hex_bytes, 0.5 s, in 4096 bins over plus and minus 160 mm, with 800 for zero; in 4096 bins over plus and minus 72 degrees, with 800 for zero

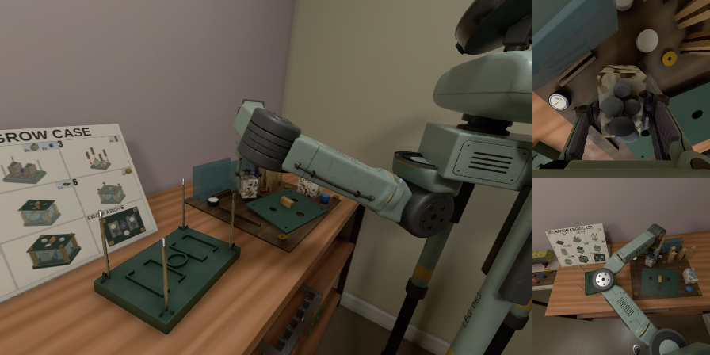R -33 320 814, 1 100 0, 94 -1 35, 51. Base. Camera 395, 4 34 94, 99 -11 0

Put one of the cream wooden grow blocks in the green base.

53462036E8068027ABA03800800800
